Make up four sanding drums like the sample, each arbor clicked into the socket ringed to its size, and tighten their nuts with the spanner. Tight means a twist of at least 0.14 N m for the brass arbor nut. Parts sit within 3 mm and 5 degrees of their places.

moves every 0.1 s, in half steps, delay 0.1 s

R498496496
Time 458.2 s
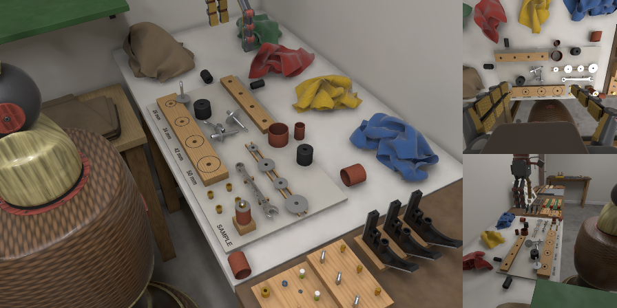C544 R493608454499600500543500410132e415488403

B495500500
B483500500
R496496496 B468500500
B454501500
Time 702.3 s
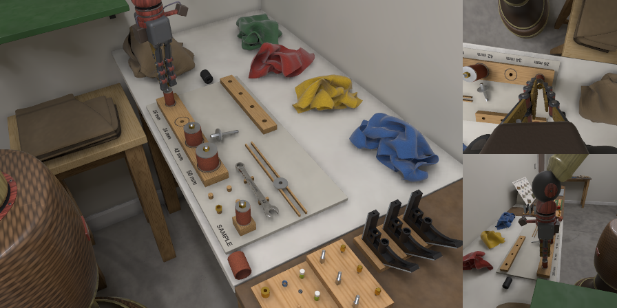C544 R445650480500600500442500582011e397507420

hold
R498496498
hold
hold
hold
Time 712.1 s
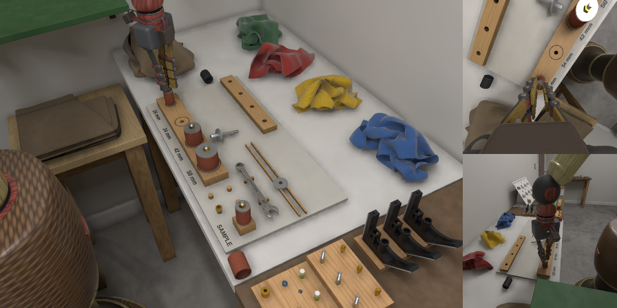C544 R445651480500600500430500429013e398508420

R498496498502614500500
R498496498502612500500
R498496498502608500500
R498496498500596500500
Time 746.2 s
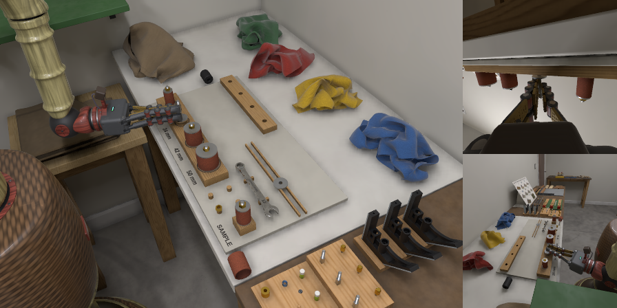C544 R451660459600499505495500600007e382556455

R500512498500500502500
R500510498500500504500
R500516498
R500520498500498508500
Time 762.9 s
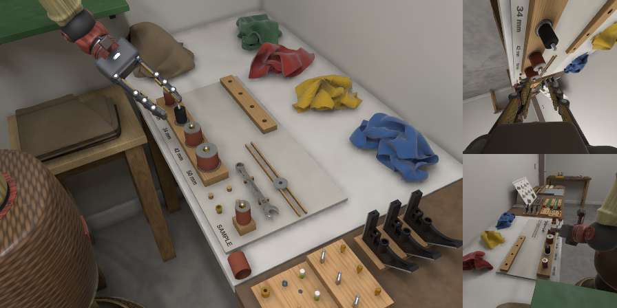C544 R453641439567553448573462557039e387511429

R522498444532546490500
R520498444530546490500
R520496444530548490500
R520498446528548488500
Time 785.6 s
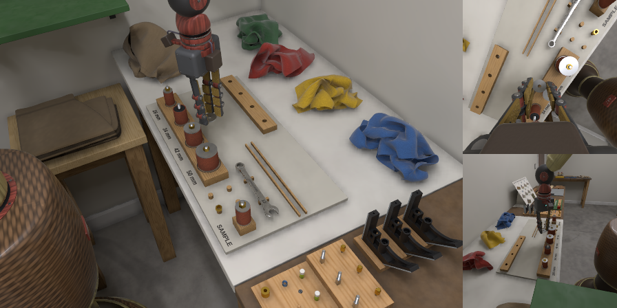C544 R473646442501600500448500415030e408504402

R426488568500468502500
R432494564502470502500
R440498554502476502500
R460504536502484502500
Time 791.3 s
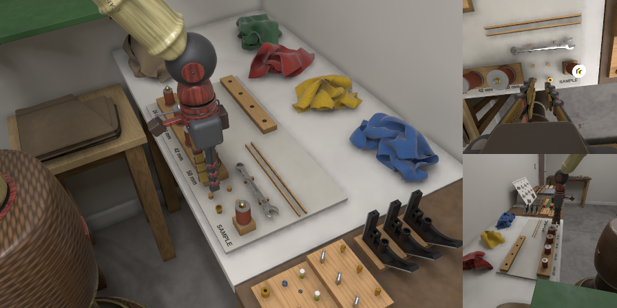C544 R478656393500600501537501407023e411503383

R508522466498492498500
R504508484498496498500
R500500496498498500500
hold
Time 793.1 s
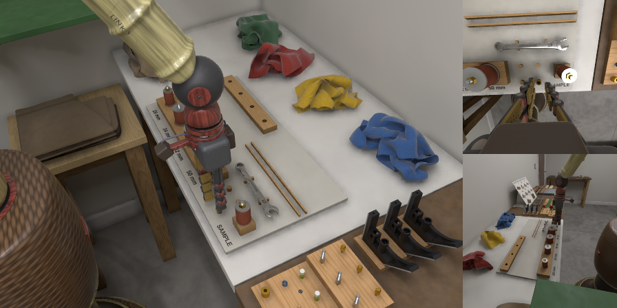C544 R479661387500600500542500409023e417507381

R498520502
R498518500
R498510500
R498502500
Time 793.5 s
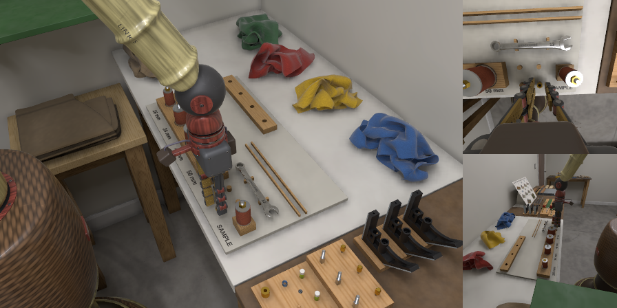C544 R479666388500600500542500409023e420510381

R498498500
R498498500500500500485
hold
hold
hold
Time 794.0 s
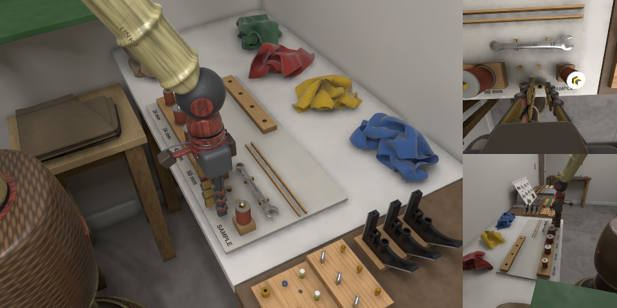C544 R479666388500600500542500409022e420510381

hold
hold
hold
R498496498500500498495
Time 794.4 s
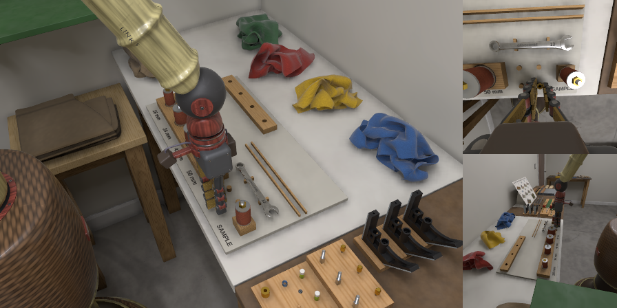C544 R479666388500600500542500409013e420510381

hold
R498496500500500500500
hold
R498498500
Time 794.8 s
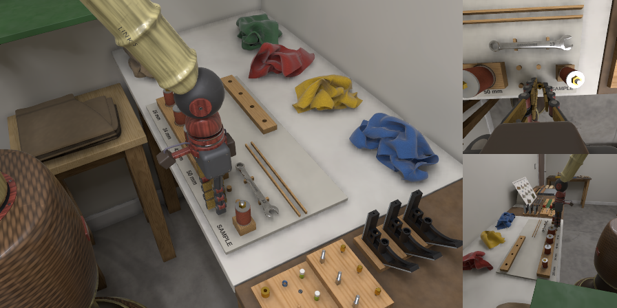C544 R479666388500600500542500409011e420510381

hold
hold
hold
R498484500
R498470502500496500500
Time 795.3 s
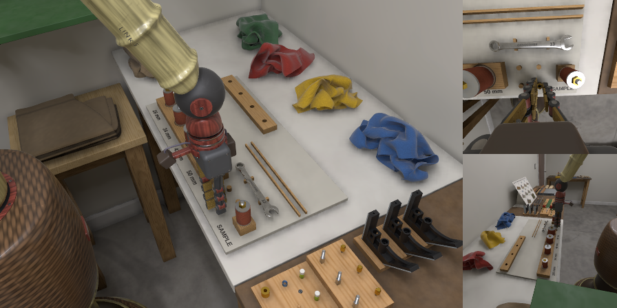C544 R479666388500600500542500409011e420510381

R492452516500480500500
R484444534500458500500
R478444554500434500500
R476450566500418500500
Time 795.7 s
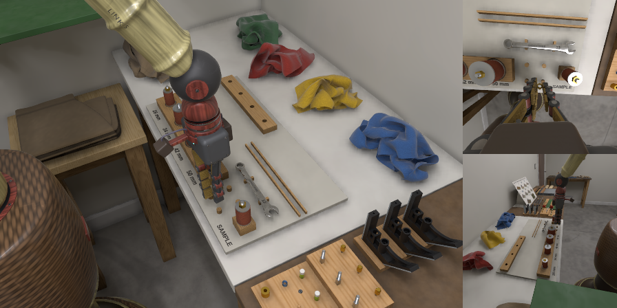C544 R478658391500600500555500417011e413505382

R474456570500412502500
R474460570500410502500
R474468570500410500500
R474474570500410500500
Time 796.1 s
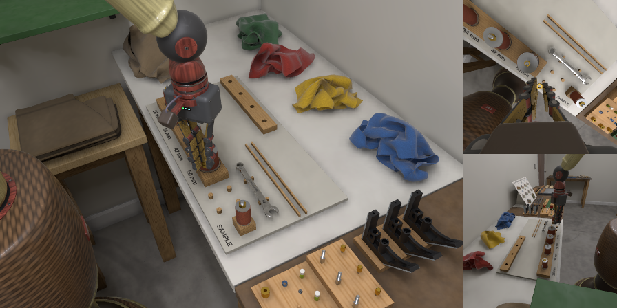C544 R473648406500600500594500465011e405500387

R474482570500412500500
R476490570500412502500
R474496570502410502500
R474498568502410502500
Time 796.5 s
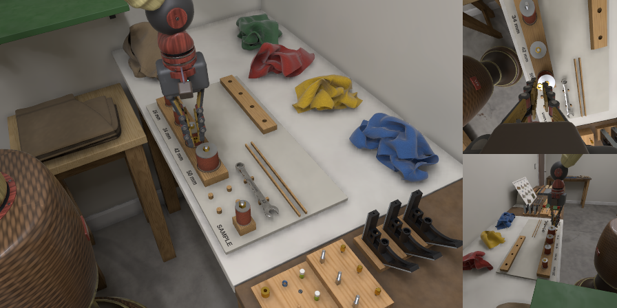C544 R467645423500600499592500538011e401499394

R474496568502410500500
R474494568500412500500
R476494568500412500500
R476494568502410500500
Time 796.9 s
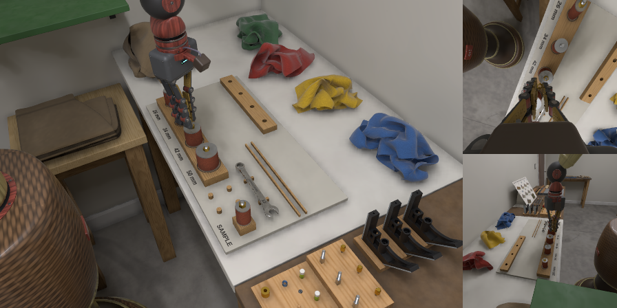C544 R462644438500600499550501587011e399500400

R476496568502410500500
R476494566502412500500
R476494562500418500500
R478496554500428502500
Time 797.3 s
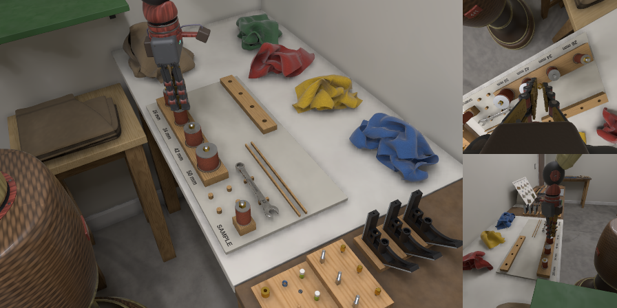C544 R457644453501600499486501599011e398501406

R486506536502452502500
R492512516502474500500
R498508502502490500500
R498500498
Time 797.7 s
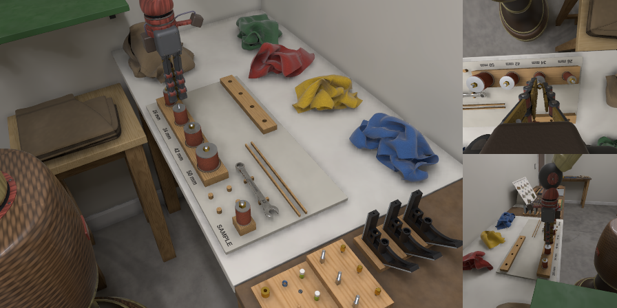C544 R454646460500600500457501590011e399502409

hold
hold
hold
hold
R500496494
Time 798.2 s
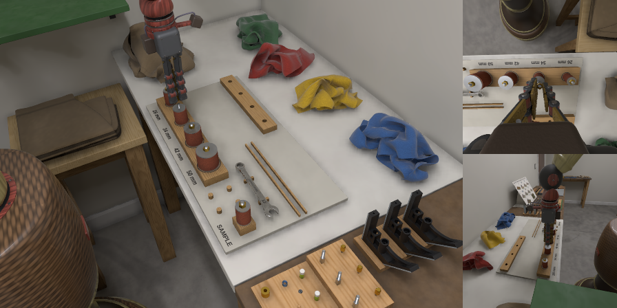C544 R454646460500600500456500590011e399502409

hold
hold
R500498498
hold
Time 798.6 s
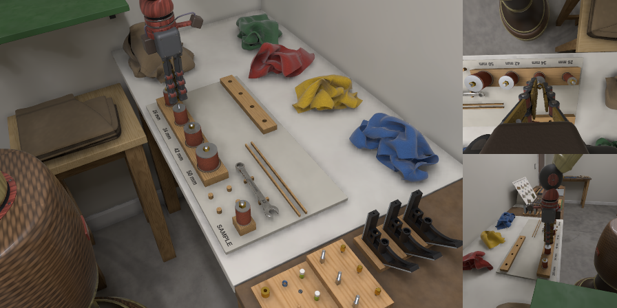C544 R454646460500600500456500590011e399502409

hold
hold
hold
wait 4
R498504496
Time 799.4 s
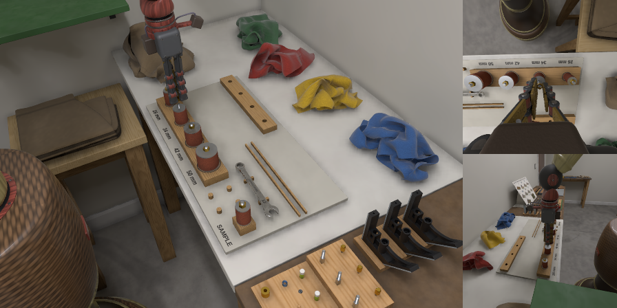C544 R454646460500600500456500590011e399502409

R498512494
R500516494
R500512496
R500506498
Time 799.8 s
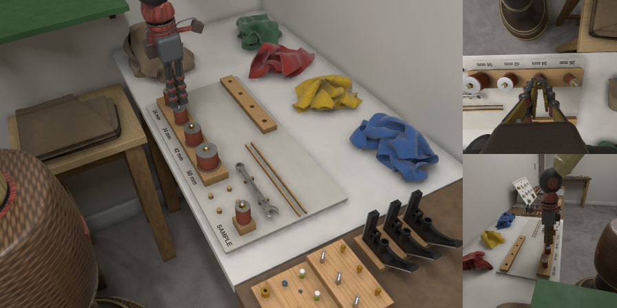C544 R454650459500600500456500590011e401504410

hold
hold
hold
R498500496
R498504498
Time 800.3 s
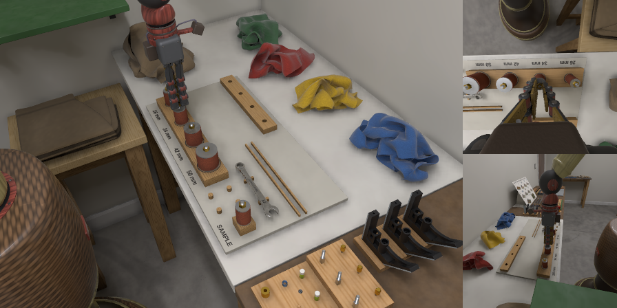C544 R454650460500600500456500590011e401504410

R498504496500500502500
R498500496500508502500
R498502496500546500500
R498502496500588500500
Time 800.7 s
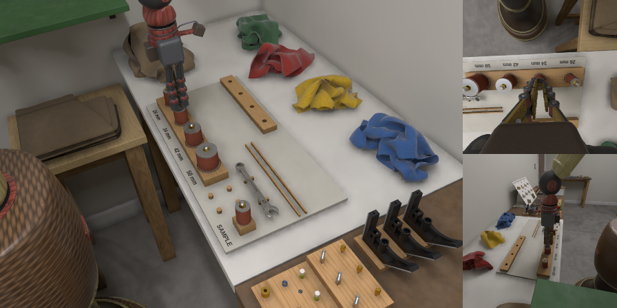C544 R454651460500600500462500592011e401504410

R498502496500610502500
R500502496500614502500
R498502496500616500500
R498502496500616500500
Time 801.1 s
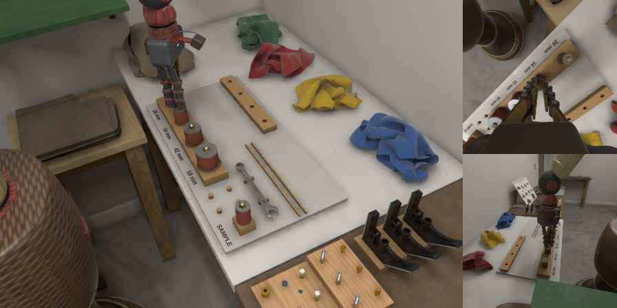C544 R455651460500600500548500588011e401504411

R498502496502616500500
R498502496502616502500
R498502496500616502500
R498502496500614502500
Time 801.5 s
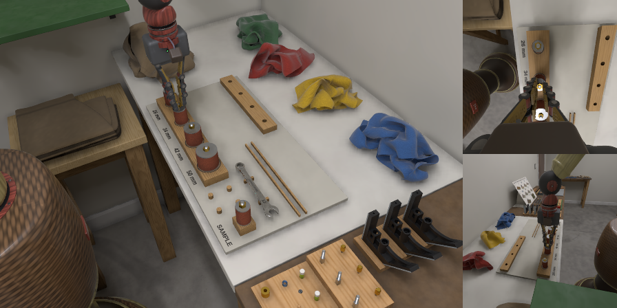C544 R455651460499600500594501533011e401504411

R498502496500614500500
R498502496502616500500
R498502496502616500500
R498502496500616502500
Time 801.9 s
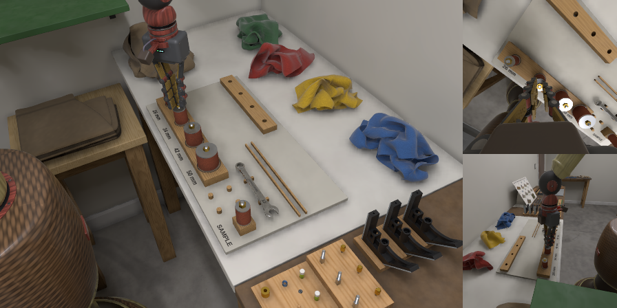C544 R455651459500600500588500452011e401504411

R498502496500616502500
R498502496500616500500
R498502496502614500500
R498502496502614500500
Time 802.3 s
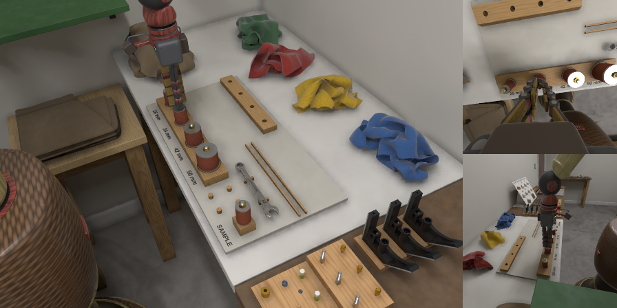C544 R455651459500600500523500403011e401504411

R498502496500616500500
R498502496500616500500
R498502496500616500500
R498502496502616500500
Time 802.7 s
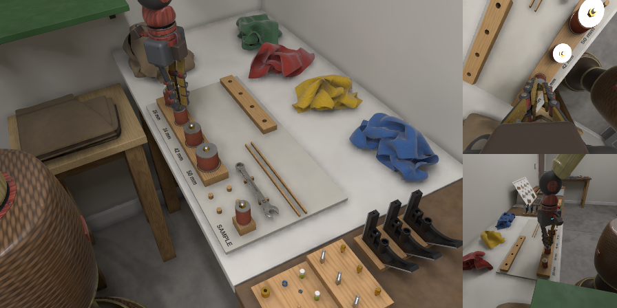C544 R454651459500600500443500418011e401504411

R498502496502616500500
R498502498500616500500
R498502498500614502500
R498502498502612500500
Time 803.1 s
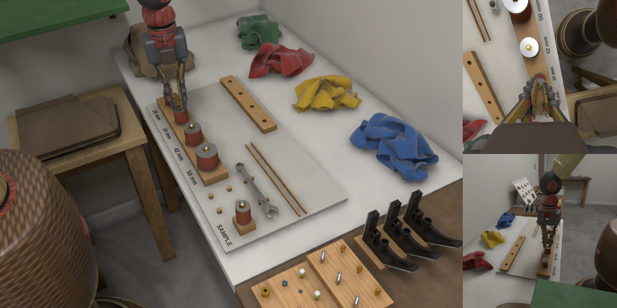C544 R454651459500600500401500488011e401504411

R498502496502600500500
R498502496500580500510
R498502496500546500509
R498502496500518500500
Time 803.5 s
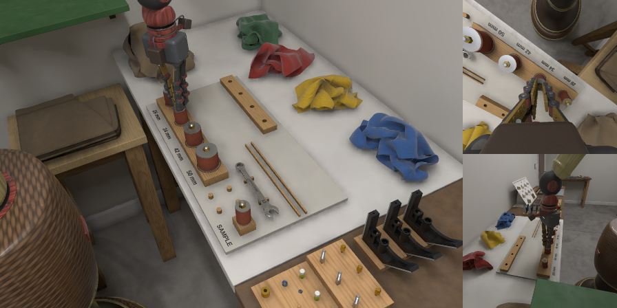C544 R454651460500600500415500552011e401504411

hold
hold
hold
hold
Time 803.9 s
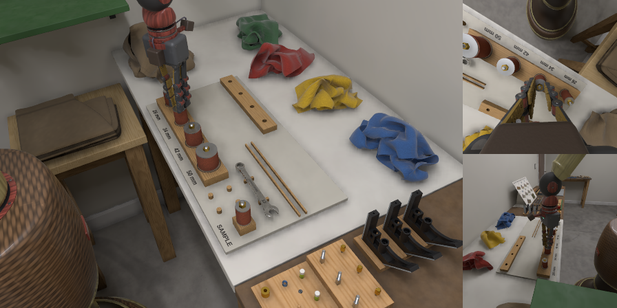C544 R454652459500600500416500554020e401505411

hold
R500496498500454500500
R500494498500408500500
R500494498500388500500
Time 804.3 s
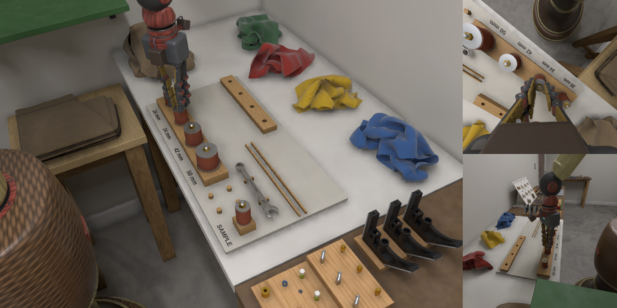C544 R454651459500600500406500533020e401505411

R498494496500388500500
R498496496500388500500
R500496496500388500500
R500496498500388500500
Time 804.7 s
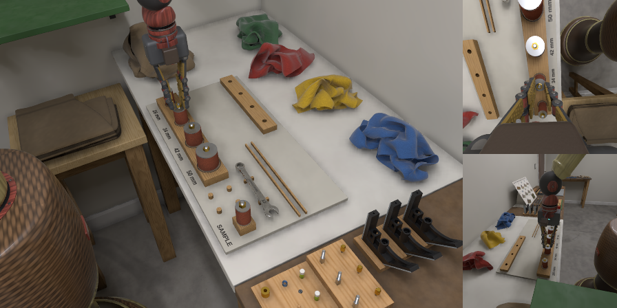C544 R454651459500600500411500453020e401504411

R500496498500388500500
R498496498500388500500
R498496496500388500500
R498496496500388500500
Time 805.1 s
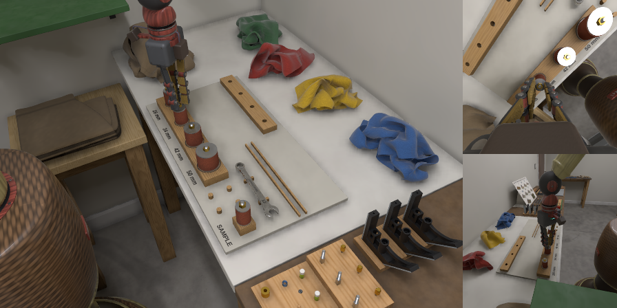C544 R454651459499600500474500403020e401504410

R500498496500386500500
R500498498500386498500
R500498498500388498500
R498496498500388500500
